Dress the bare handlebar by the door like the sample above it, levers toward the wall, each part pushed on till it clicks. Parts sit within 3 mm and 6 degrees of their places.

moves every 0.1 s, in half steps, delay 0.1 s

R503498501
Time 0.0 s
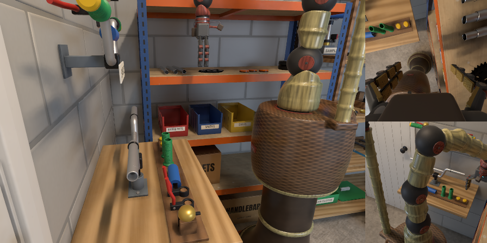C518 R521520518500600500497500600132e609404486

B498503500
B494510500
B488519500
B481528500
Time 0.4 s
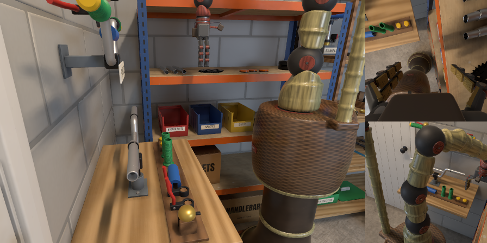C518 R522521517501600499497501600132e610404485

B476536500
B473542500
B471544500
B471544500
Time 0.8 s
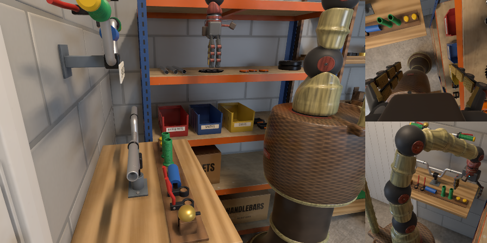C518 R535520499500600500497500600132e623403467

B473541499
B476536499
B481529500
B487520500
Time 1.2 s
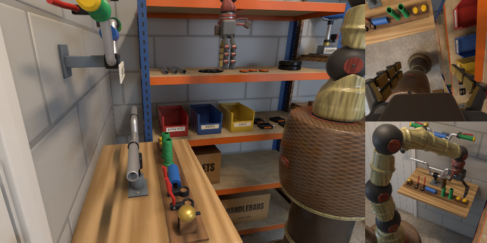C518 R544520486501600500497500600132e630404456

B493510500
R499498505
hold
hold
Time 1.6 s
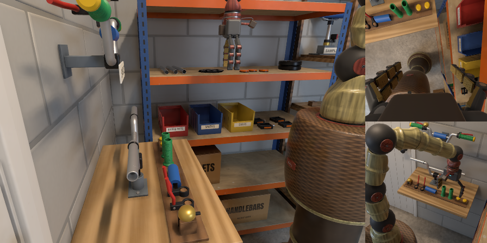C518 R546520483501600500497500600132e634404451

hold
hold
hold
hold
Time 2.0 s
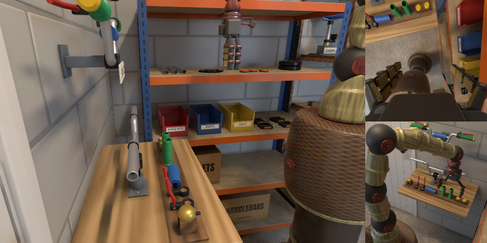C518 R547520483500600500497500600132e635404451

hold
R503500501
R503506501e497510502
R504520500e497524502
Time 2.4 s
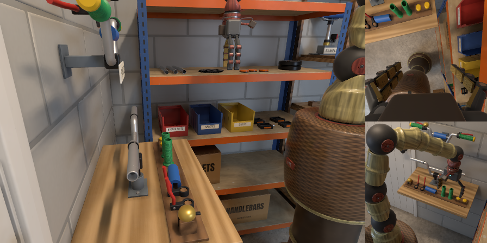C518 R547521483501600500497500600132e634404451

R503536501e494538501
R502548499e492544502
R502550499e492546502
R503546501e494546501
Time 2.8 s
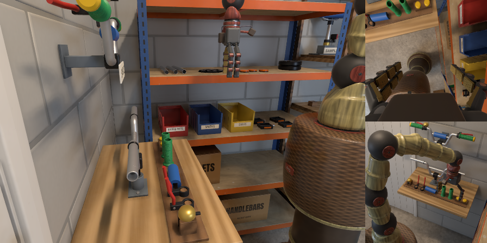C518 R547529483501600500497500600132e634410451

R503542501e497546502
R503542501e497546502
R503542501e496546500
R503540501e497546502
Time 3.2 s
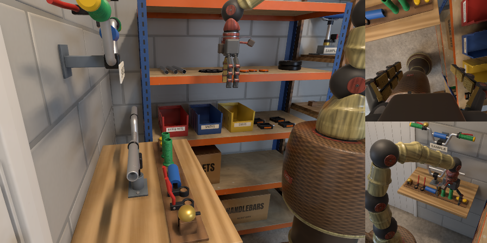C518 R547538483501600500497500600132e634419451

R502542499e496546500
R502542499e496546500
R502544499e494546501
R503540501e497546502
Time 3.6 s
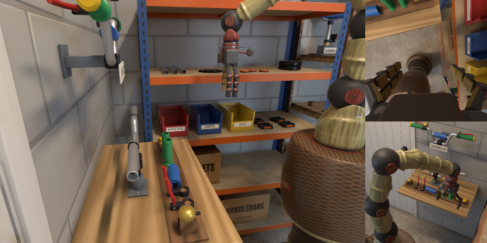C518 R547549483501600500497500600132e634430451

R503536501e498546501
R503528501e502544499
R503516501e500528500
hold
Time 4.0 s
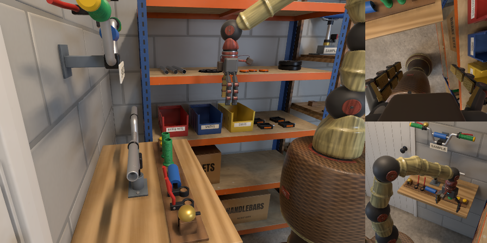C518 R547555483501600500497500600132e634437451

hold
hold
hold
hold
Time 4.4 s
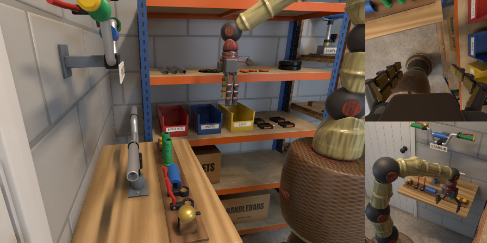C518 R547555483501600500497500600132e634438451

R485504479501486502460
R466512453500470504460
R442522421499450505460
R430530400500438507500
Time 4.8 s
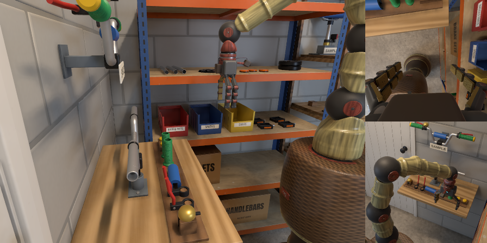C518 R542557477499600500484500599132e633439450

R425534384499432510500
R425536380498432513460
R427534380496432514460
R427536383499430514460
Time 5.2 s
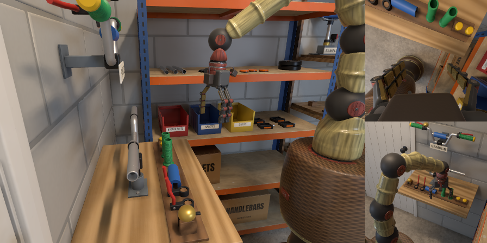C518 R527564454494600499441497581113e623441448

R425536384503426517460
R423540385507424519460
R423540385510418522460
R426540390513416522467
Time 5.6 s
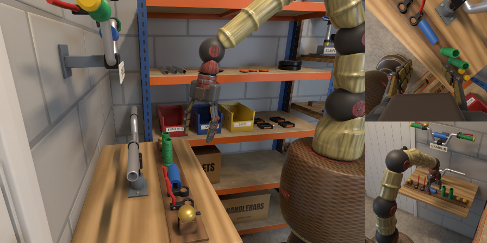C518 R511572430485599498410487541077e611445443

R434544404515422521500
R447548425514436520500
R465542456507462512500
R481532483501484506500
